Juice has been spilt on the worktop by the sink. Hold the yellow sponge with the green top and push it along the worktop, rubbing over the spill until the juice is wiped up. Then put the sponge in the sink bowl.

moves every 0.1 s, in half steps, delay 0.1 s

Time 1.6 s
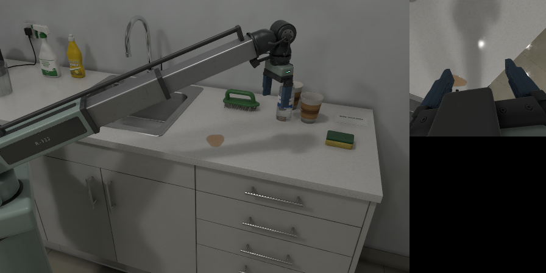C531 R562633528500600500544500410094e540584522

hold
R512500501501506497500
R528502505503514497500
R552504510504522494500
R575508515502530490500
R586514517501534488500
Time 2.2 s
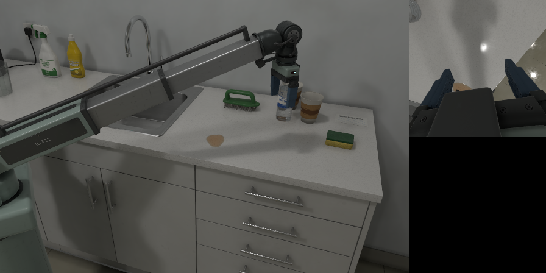C531 R571634529504600502533500405094e544584522

R593520518503536488500
R595526517503536488500
R597530516501536488500
R592534516501536487500
R590542515499536487500
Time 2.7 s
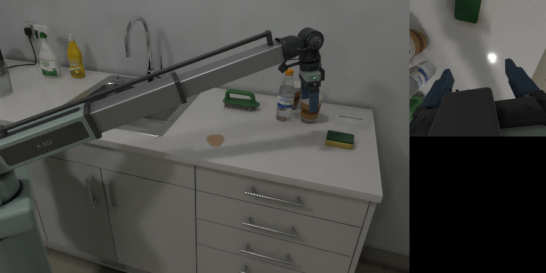C531 R597641533515599500499500400094e562590527

R584546513499534487500
R584552511499534487500
R572556505497532488500
R561558504496524491500
R544556500498514495500
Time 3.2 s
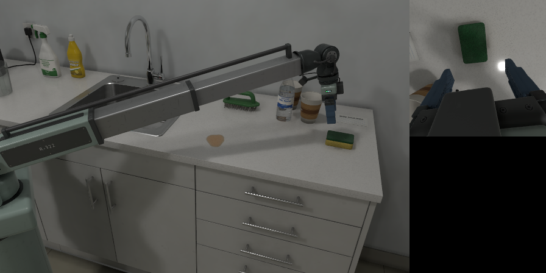C531 R618655536525597492468500405094e579603534

R526544499499506498500
R510526498
R504512498
hold
hold
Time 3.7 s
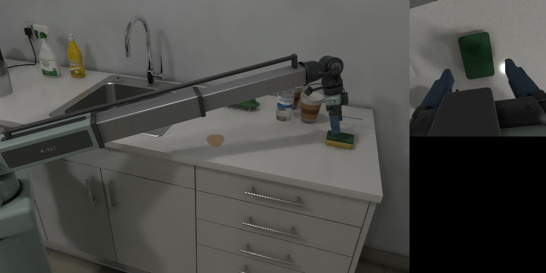C531 R624663536525596490464500407094e585612536

hold
R500502500
R505516498
R511532495
R515548494
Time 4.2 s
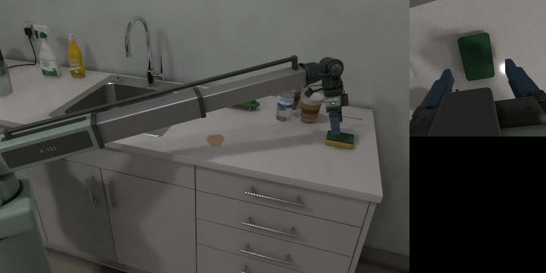C531 R624665535525596490464500407094e585613535

R515554494
R514550496
R510532498
R505518498
hold
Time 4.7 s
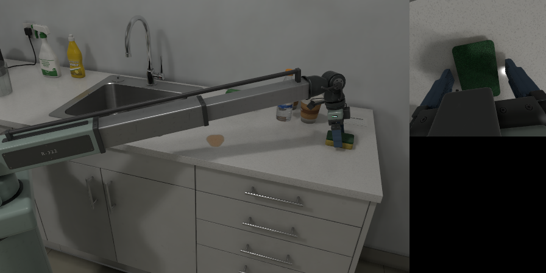C531 R628677534525596490464500407094e589624534

R498502501
R498502501500500500460
R500500500500500500460
R500500500500500500460
hold
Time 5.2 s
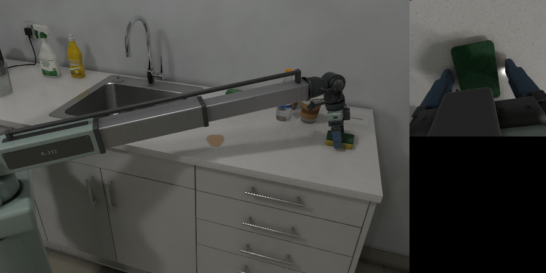C531 R628677534526596490464500407093e589625534

R501500502500500500460
R501500502500500500460
R500500500
hold
hold
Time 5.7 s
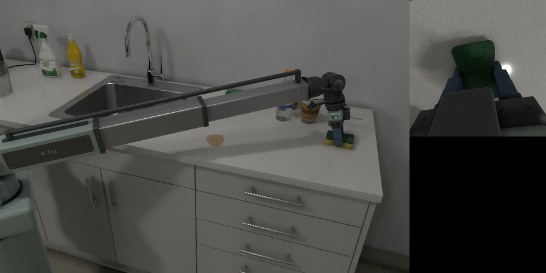C531 R628677534526596490464500407049e589625534

hold
hold
hold
R500502500500500500496
hold
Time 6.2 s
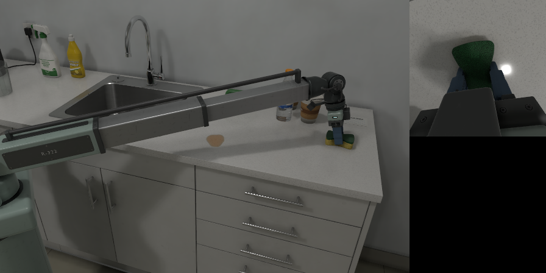C531 R628677534526596490464500407042e589625534

hold
hold
hold
hold
hold
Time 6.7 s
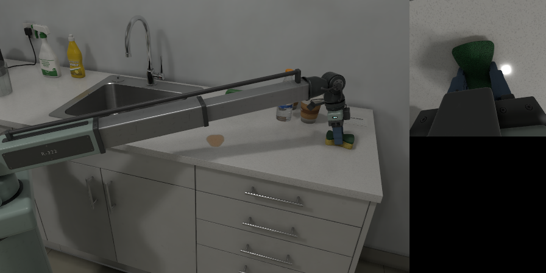C531 R628677534526596490464500407041e589625534

R494490501500490500500
R483480501500480500500
R468476501500472500496
R453476503500466500508
R436478504500462500500
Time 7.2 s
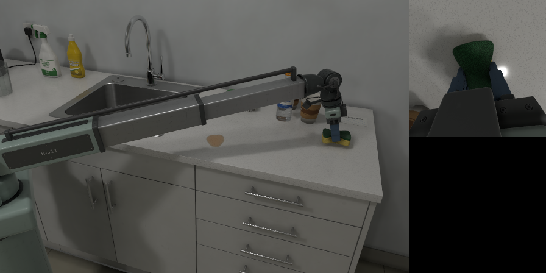C531 R623673534527596494479500402041e585622532

R427482504500462500500
R425488503500464500500
R420490503501462502500
R420494503501462502500
R420494503500462500500
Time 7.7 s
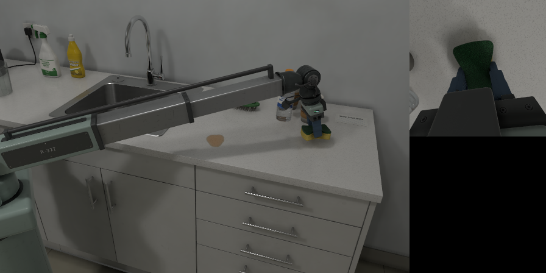C531 R602669535527596504515500401041e565618528

R418496503500462500500
R418496503500462500500
R422498502500462500500
R422500502501462502500
R420502503501462502500
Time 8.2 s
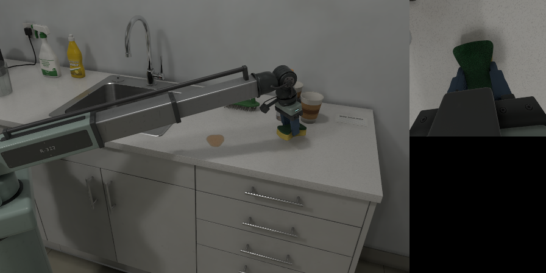C531 R580668536524596514550500413041e544618523

R420502503500462500500
R418504503500462500500
R420504503500462500500
R419506501500462500500
R419508501501464502500
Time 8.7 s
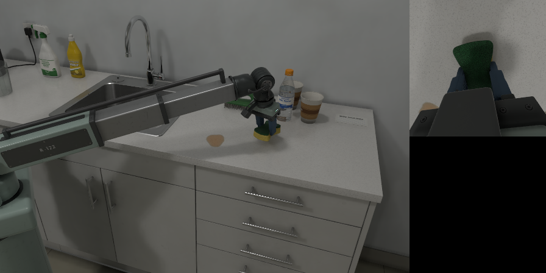C531 R558669537518596521577500437041e526619519

R419508501501462502500
R425510503500464500500
R431512502500470500500
R444514501500478500500
R459516501500486500500
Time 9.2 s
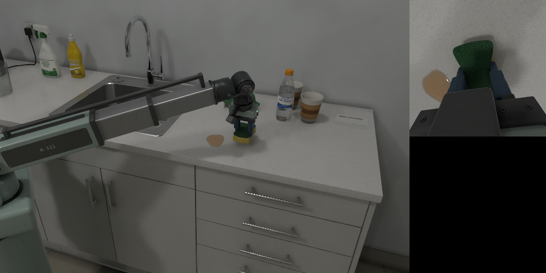C531 R538672538510596526593500464041e510621517

R476516500
R488510499
hold
hold
R485514506
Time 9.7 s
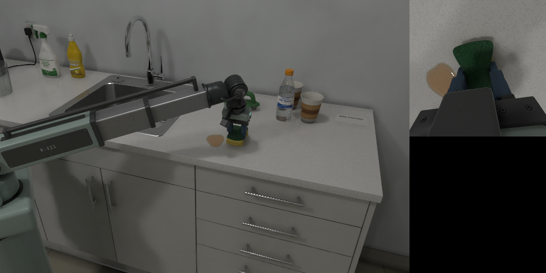C531 R533675538509596526595500468041e504624516

R469524514
R453518518
R439508520
R431504522
R432504524
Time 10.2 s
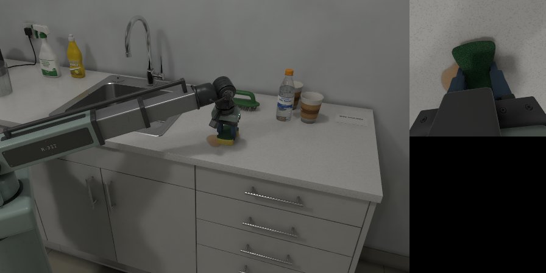C531 R522678542510596526595499468042e495627519

R432504524
R433502521
R431502517
R434504509
R450502481
